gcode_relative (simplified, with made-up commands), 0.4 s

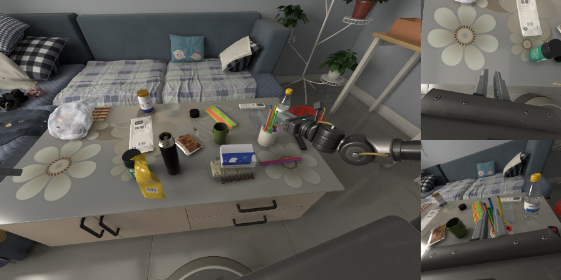R 579 -484 671, 97 6 -23, 6 -100 -2, 13. L 560 447 685, 47 -18 -87, -35 -94 0, 14. Base. Camera 128 -24 1098, 67 -21 -71, -30 -95 0

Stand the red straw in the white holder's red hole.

T1 G91 G1 X-21.7 Y-26.4 Z-28.6 A12.8 B15.7 C-14.2 S13.2
